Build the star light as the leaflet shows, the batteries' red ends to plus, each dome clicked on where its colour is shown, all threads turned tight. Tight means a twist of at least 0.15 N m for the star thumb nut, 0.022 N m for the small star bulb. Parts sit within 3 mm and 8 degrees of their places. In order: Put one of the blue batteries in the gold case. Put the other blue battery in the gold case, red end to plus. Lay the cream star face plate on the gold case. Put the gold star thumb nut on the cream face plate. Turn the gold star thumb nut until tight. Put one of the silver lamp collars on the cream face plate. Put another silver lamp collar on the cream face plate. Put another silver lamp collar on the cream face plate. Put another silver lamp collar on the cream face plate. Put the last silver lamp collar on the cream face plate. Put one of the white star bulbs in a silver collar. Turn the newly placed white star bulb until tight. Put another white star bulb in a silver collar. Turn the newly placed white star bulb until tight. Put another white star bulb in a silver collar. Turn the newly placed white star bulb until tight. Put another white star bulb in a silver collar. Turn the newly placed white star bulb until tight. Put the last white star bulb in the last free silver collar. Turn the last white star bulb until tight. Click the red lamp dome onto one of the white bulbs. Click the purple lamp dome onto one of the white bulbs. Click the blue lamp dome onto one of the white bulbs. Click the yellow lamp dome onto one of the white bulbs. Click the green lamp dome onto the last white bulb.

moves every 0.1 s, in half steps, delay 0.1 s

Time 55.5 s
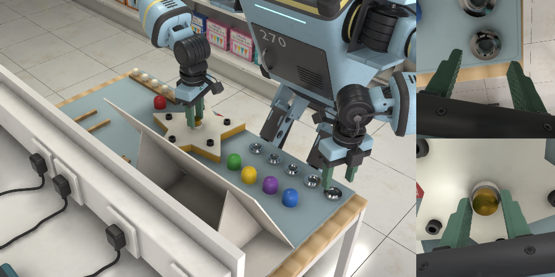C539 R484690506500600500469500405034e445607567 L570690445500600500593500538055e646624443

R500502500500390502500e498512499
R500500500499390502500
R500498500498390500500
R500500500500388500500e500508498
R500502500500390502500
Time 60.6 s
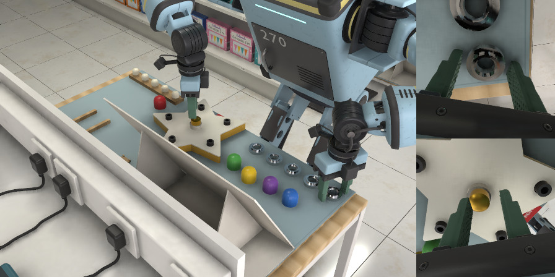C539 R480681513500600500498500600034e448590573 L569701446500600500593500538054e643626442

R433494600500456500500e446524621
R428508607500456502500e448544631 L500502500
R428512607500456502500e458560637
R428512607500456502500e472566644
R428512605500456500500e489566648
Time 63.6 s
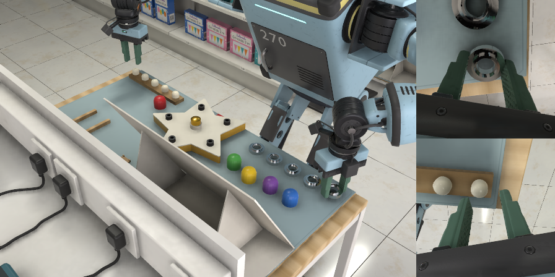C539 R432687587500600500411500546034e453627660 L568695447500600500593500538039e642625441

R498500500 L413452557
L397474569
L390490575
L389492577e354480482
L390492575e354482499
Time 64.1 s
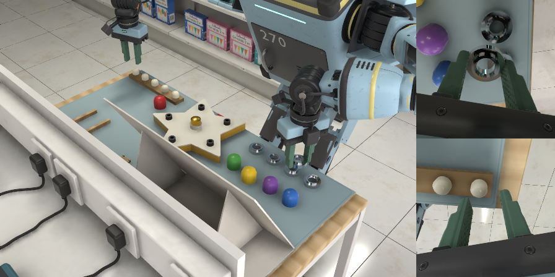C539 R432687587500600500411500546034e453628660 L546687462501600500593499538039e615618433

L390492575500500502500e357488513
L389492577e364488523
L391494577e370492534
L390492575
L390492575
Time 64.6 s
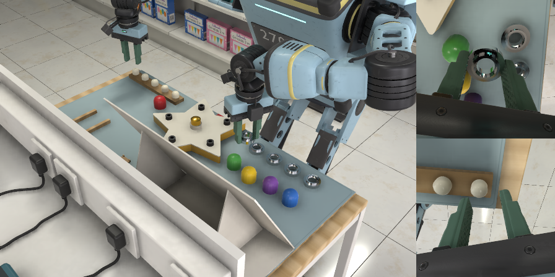C539 R432687587500600500411500546034e453627660 L514684484501600500593499538039e570615441

L390492575
L390492575500502502500e397502571
L392492574e405498579
L392492572
L395500570
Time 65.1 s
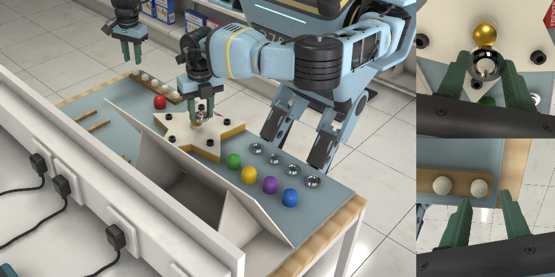C539 R432687587500600500411500546034e453627660 L484682505501600500593499537039e542616462

L406510563
L437524539
L469530515
L490522500
hold
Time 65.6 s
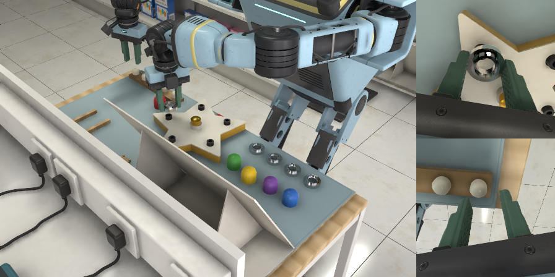C539 R432687587500600500411500546034e453627660 L467686517501600500593499537039e531621476

hold
hold
L497508497
L497516495
L497522495
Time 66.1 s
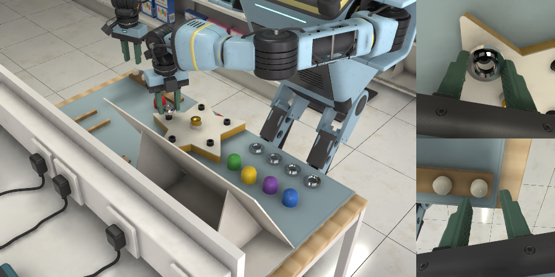C539 R432687587500600500411500546034e453627660 L467689516500600500593500537039e531623477

L498522499e499506502
L500520500
L500514500
L500508500
hold
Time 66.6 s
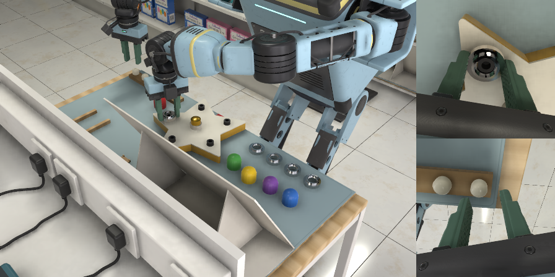C539 R432687587500600500411500546034e453627660 L466693516500600500593500537039e531625477

hold
L500500500
hold
L500504500
L500508500
hold
L500500500
hold
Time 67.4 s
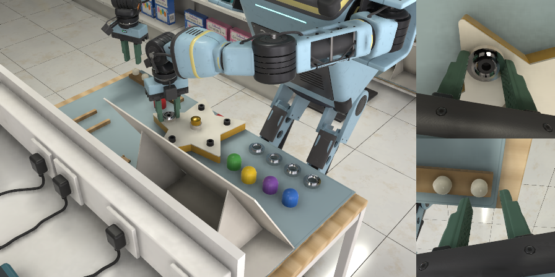C539 R432687587500600500411500546034e453627660 L466693516500600500593500537039e531625477

hold
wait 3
L500500500500500500512
hold
hold
hold
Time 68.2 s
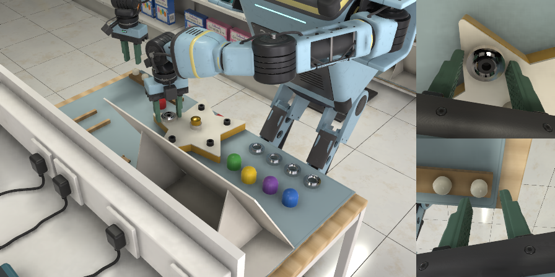C539 R432687587500600500411500546034e453627660 L466693516500600500593500537051e531625477

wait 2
L500482500
L505462497
L530446481
L561446461
L587464443e568462412
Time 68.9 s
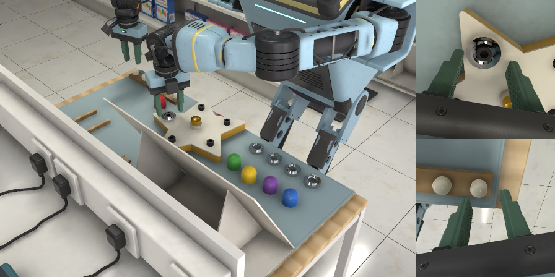C539 R432687587500600500411500546034e453627660 L469687514500600500593500537051e533621473

L603490431500500500503
L610504427
L613508429
L611506429e604490427
L612506427
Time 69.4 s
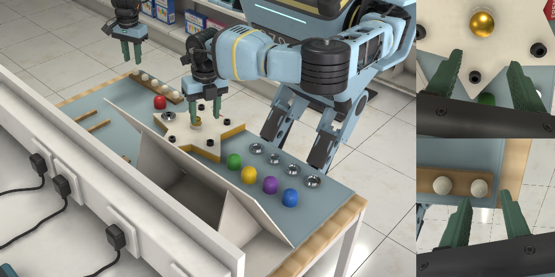C539 R432687587500600500411500546034e453627660 L499683495499600500593501537054e561615446

L612508427
L615510428
L615508428500498498500e635506461
L612506427e638502474
L612506427e641508488
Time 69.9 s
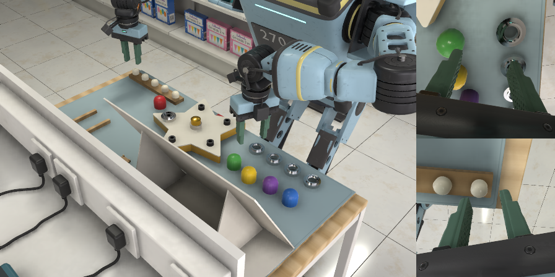C539 R432687587500600500411500546034e453627660 L526684478499600500593501538054e588616435

L611508429e648516499
L607510432e640518513
Re500496500 L600512436e629518524
L570516455500500498500
L539520474
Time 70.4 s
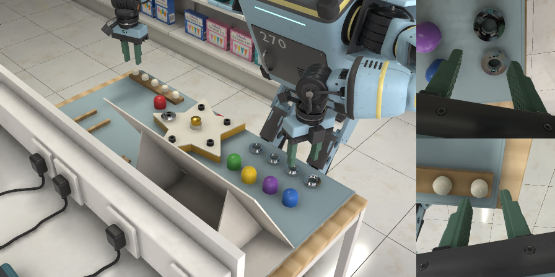C539 R432687587500600500411500546034e453628661 L554686459499600500593501538054e627620435

L516518490
hold
hold
hold
L498512500
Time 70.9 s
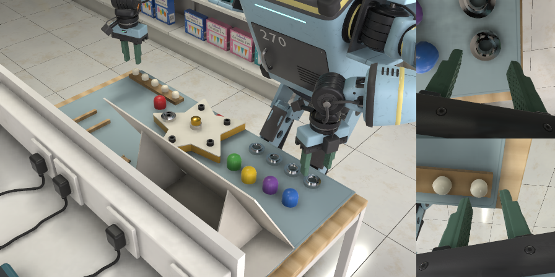C539 R432687587500600500411500546034e453627660 L559689456500600500593500538054e633622437

L497524503
L497538505
L499546504
L500540502
L500526500
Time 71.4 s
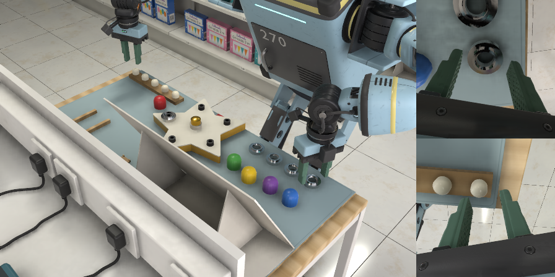C539 R432687587500600500411500546034e453627660 L559698457500600500592500538054e631624437

L500512498
L500504500
hold
hold
L500500500500500500479
hold
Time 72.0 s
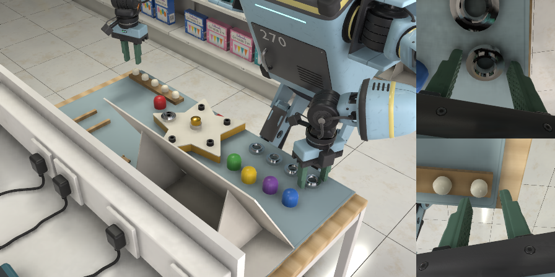C539 R432687587500600500411500546034e453627660 L559700457500600500592500538049e630626436

hold
hold
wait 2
L498482500500502500500
L494464508500504500500
L467454534500512500500e460478489
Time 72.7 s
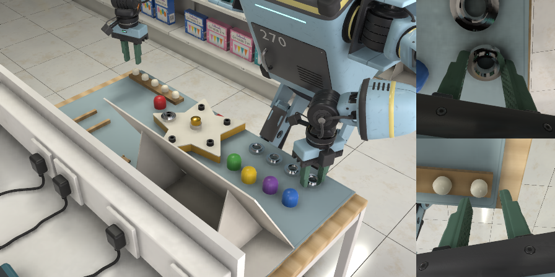C539 R432687587500600500411500546034e453627660 L559698457500600500593500537039e630624436

L436456562500522500500e409472480
Re500502500 L416468581500528500500e374470478
L408482591500528500500e359478485
L409488595502528500500e349486502
L407486595502530500500e350490516
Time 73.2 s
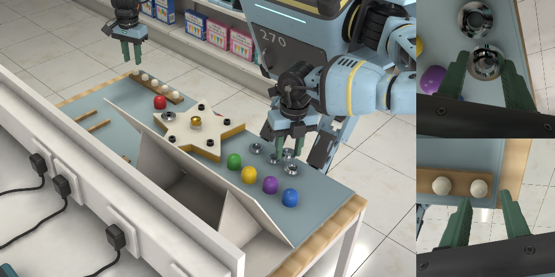C539 R432687587500600501411500546034e453628660 L540689476500600499599500516039e597618433

L407488593500530502500e359494529
L407490593500528502500e364494542
L407490595500528502500e369494555
L409488595500530502500e381494562
L409488593500530502500
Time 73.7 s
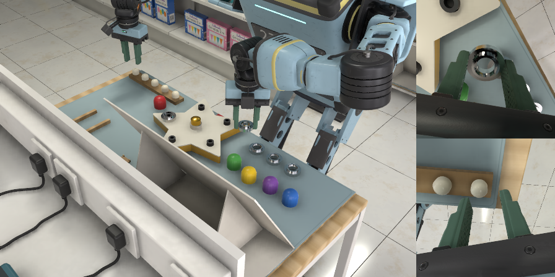C539 R432687587500600500411500546034e453627660 L518687499500600500600500492039e567616442

L410490591502528500500
L412492588502526500500
L420496580500526502500e424504579
L442506559500520502500
L466512532500512502500
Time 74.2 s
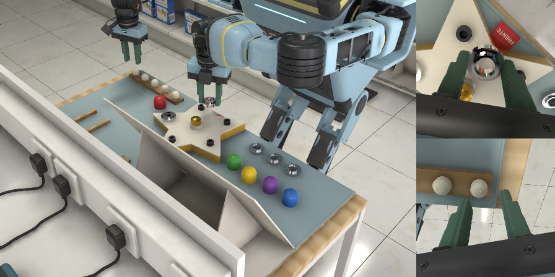C539 R432687587500600500411500546034e453628660 L492684525501600500593499464039e538618466

L486510509
L496504501500502502500
hold
hold
L500510498
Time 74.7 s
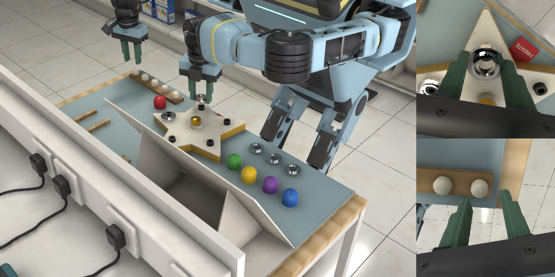C539 R432687587500600500411500546034e453628660 L490686527500600500592500461039e537619468

L501520498
L502526500
L500526500
L500522500
L500518500
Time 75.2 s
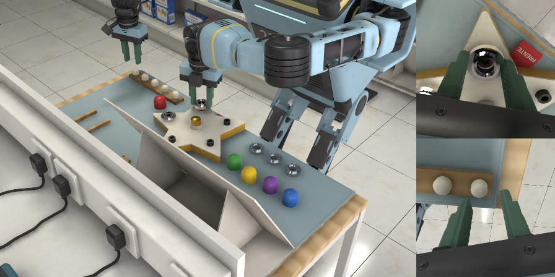C539 R432687587500600500411500546034e453628660 L490691527500600500592500461039e537622468

hold
hold
L500502500
hold
L500502500500500500512
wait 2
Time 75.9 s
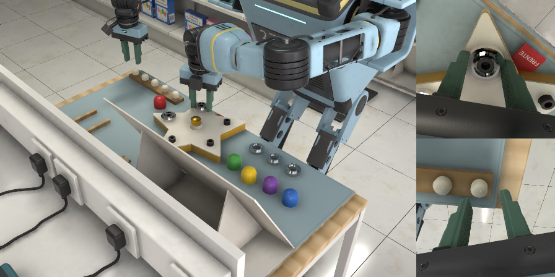C539 R432687587500600500411500546034e453628660 L490693527500600500592500461050e536623468

hold
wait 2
L502482500500498500500
L506466492500494500500
L533460466500484500500e531468464
L561464437500474500500e560466433
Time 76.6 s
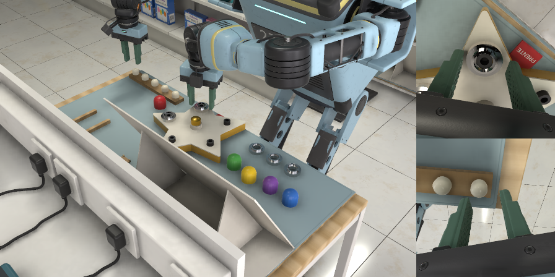C539 R432687587500600500411500546034e453628660 L491689526500600500593500464051e539620465

L581478416500468500500e581476417
L588496410500466500503e594486417
L591504407500466498500
L593504405500466498500
L593502405500468498500
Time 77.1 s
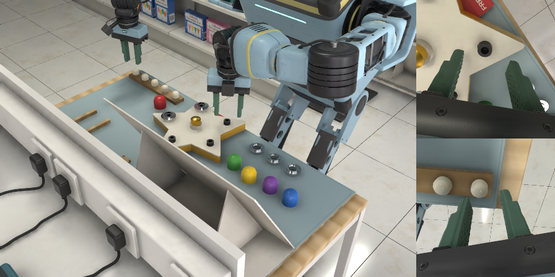C539 R432687587500600500411500546034e453627660 L511685505499600500599501490051e559616447

L593502405500468498500e629498447
L593504405500466500500e638500460
L591504407500466500500e647504470
L590506409500468498500e640506486
L581508417500470498500
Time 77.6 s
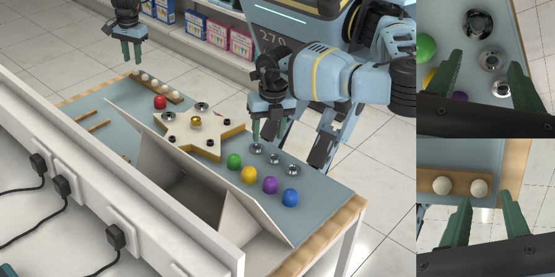C539 R432687587500600500411500546034e453627660 L538686478499600500597501524054e603617433

L558516441500478498500
L534520468500486498500
L511512485
hold
L500500500
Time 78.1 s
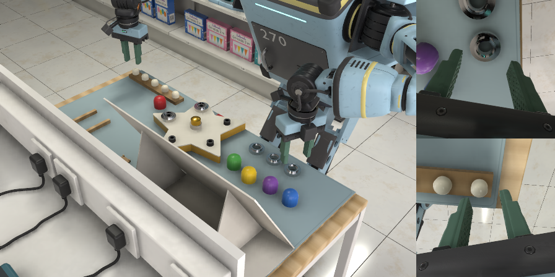C539 R432687587500600500411500546034e453627660 L549689467500600500593500538054e617620434

hold
L500502500
L499512502
L497524505
L497538505
L499546502
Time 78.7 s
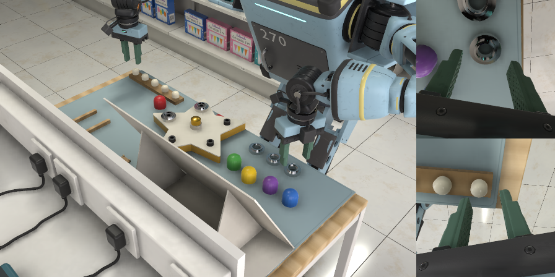C539 R432687587500600500411500546034e453627660 L549693467500600500593500538054e615622433

L500540500
L500526500
L500512500
hold
hold
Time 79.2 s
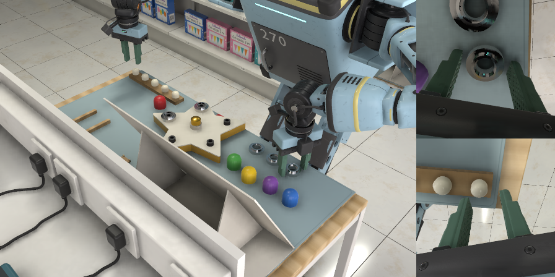C539 R432687587500600500411500546034e453627660 L548700468500600500593500538054e614625433

hold
L500500500500500500479
hold
hold
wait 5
L500482500500502500500
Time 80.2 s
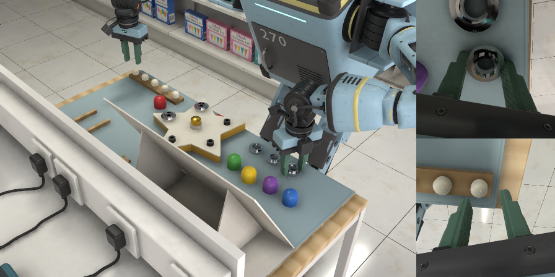C539 R432687587500600500411500546034e453627660 L548700468500600500593500538039e614625433

L494462501500504500500
L467446510500514500500e469466497
L435440519500526500500e428460498
L404456528500532500500e394470502
L385478535500534500500e375486509
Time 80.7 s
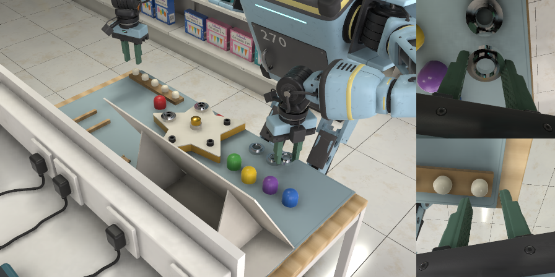C539 R432686587500600500411500546034e453627660 L539688470500600500597500525039e601618433

L377496537500534500500e365496521
L375494537500532502500e374496531
L377496537500534502500
L379500536500534500500
L375498535500534502500
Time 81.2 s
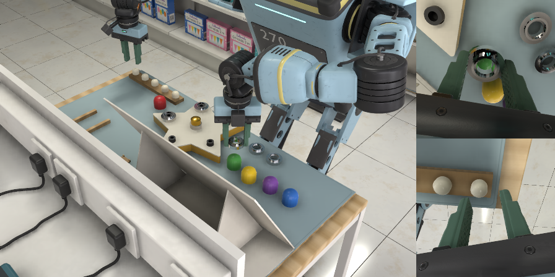C539 R432687587500600500411500546034e453627660 L509687479501600500600499496039e573617439

L377498535500534502500
L383498533499532502500e405508569
L390498532499530502500e414506573
L419498523499522502500
L449500512499514502500
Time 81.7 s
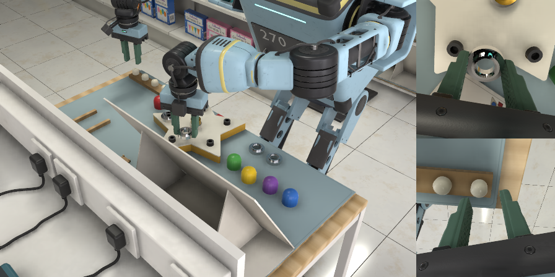C539 R432687587500600500411500546034e453627660 L475686490501600500593500464039e543621460

L478502501
L494502499500502500500
L500500498
hold
L500502500
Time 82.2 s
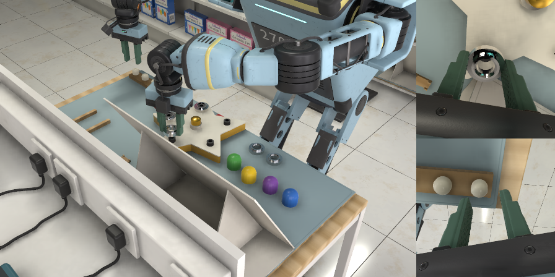C539 R432687587500600500411500546034e453627660 L470686491500600500592500460039e541622462

L500510500
L500520500
L500526500
L500526500
L500520500
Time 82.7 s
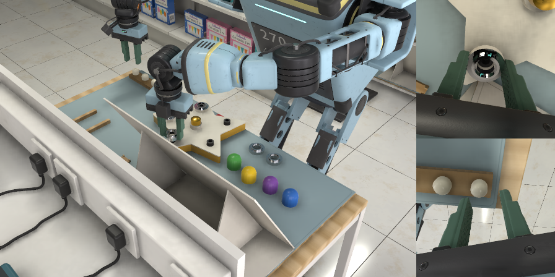C539 R432687587500600500411500546034e453627660 L470691490500600500592500460039e541624463

L500516500
L500510500
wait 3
L500504500
L500508500
L500500500
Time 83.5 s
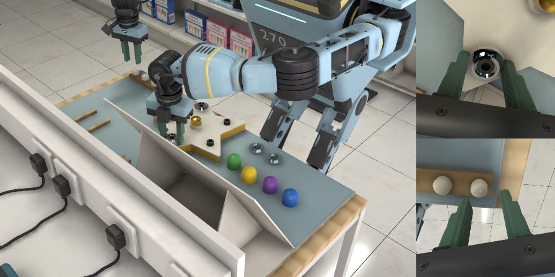C539 R432687587500600500411500546034e453627660 L470693490500600500592500460039e541626463

hold
hold
hold
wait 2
L500500500500500500512
hold
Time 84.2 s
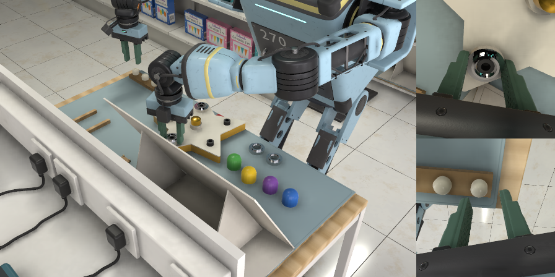C539 R432687587500600500411500546034e453627660 L470693490500600500592500460039e541626463

hold
hold
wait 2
L502482500500506500500
L508464500500516500500
L536450494500538500500
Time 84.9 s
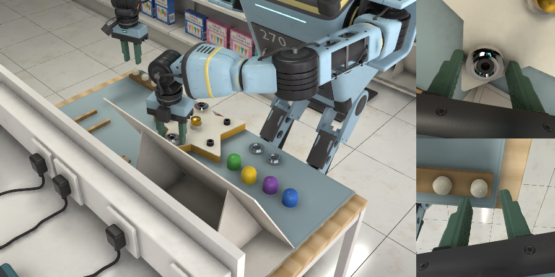C539 R432687587500600500411500546034e453627660 L471692490500600500591500459051e541625462

L571450486500560500500
L602470478500572500500e578474431
L620500476500576500503e594486427
L628514475500578498500
L629518474500578498500
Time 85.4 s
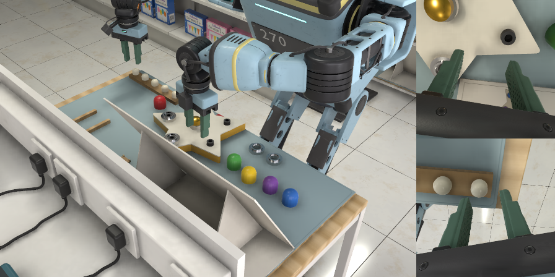C539 R432687587500600500411500546034e453627660 L491683487499600500557501418054e557619448

L629518474500578498500
L630518476500578498500
L626516477499576496500e613502466
L616516477499570496500e606500478
L587512484500554498500
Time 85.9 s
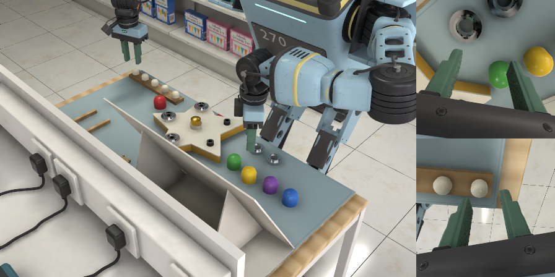C539 R432687587500600500411500546034e453627660 L525687480499600500489500401054e586621435

L555510489500534498500
L528506496501516498500
hold
hold
hold
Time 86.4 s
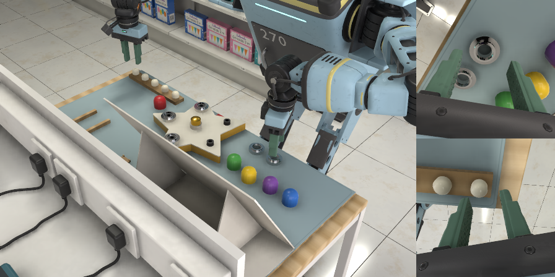C539 R432687587500600500411500546034e453627660 L538689478500600500461500408054e600622433

L498512500
L499524502
L499540502
L499546502
L498540500
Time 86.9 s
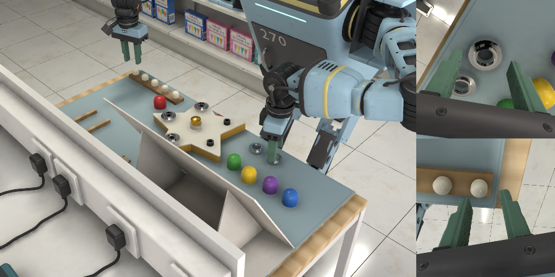C539 R432687587500600500411500546034e453627660 L538697478500600500461500408054e598626433

L500526500
L500512500
hold
hold
L500500500498500500479
hold
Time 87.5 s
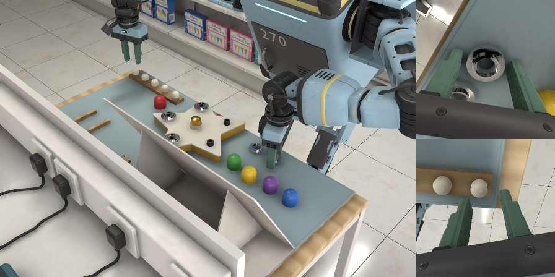C539 R432687587500600500411500546034e453627660 L538700478500600500461500408054e597628433

hold
hold
hold
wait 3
L498482500
L492464508e490478500
